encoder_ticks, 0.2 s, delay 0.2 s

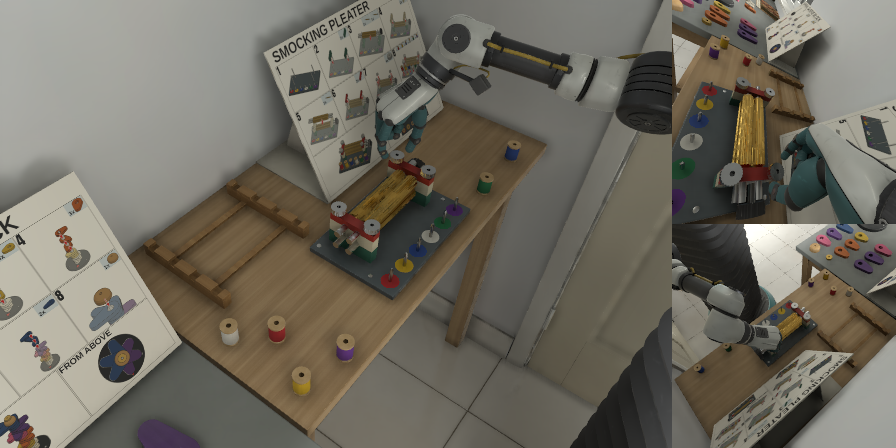R joints 25 40 67 62 -70 -48, 508 -478 106, 0 0 -100, 87 50 0, 21, tips 15 21 124, 15 72 125, 7 43 74, -10 40 66, -21 39 59. Torso joints 408. Base. Camera 536 402 789, 6 -70 -71, -99 -12 3
2332,2501,2815,2757,1247,1507,21,15,21,124,15,72,125,7,43,74,-10,40,66,-21,39,59,408,0,0,2048

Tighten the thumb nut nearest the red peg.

2280,2504,2996,2724,1205,1653,21,16,22,124,15,72,125,7,43,74,-10,40,66,-21,40,60,408,0,0,2048
